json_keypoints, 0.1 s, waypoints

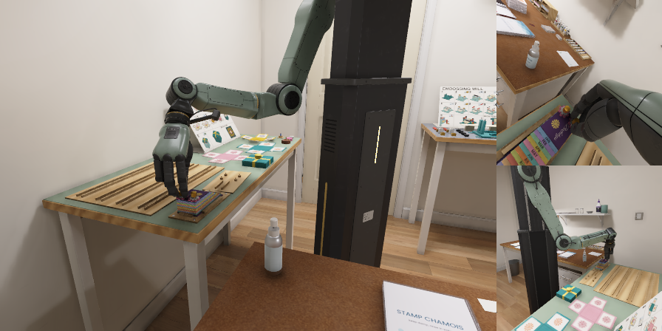R -29 544 71, 0 0 -100, -84 55 0, 7, tips 19 43 149, 32 69 151, 8 69 150, -13 48 79. Base. Camera -705 721 342, 84 -46 -30, -49 -87 -1
{"arm": {"points": [-28.5, 543.4, 191.3, -17.4, 536.5, 71.2, -40.0, 551.3, 71.3], "thumb": [18.7, 42.7, 149.2], "index": [31.6, 68.7, 150.9], "middle": [7.8, 69.0, 149.7], "ring": [-13.4, 48.4, 79.5]}, "base": [0.0, 0.0, 0.000]}

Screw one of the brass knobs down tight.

{"arm": {"points": [-28.6, 543.5, 190.1, -21.1, 537.6, 70.1, -36.3, 550.6, 70.2], "thumb": [19.7, 45.7, 148.0], "index": [30.7, 64.4, 149.7], "middle": [7.8, 67.7, 148.9], "ring": [-13.4, 48.4, 79.6]}}
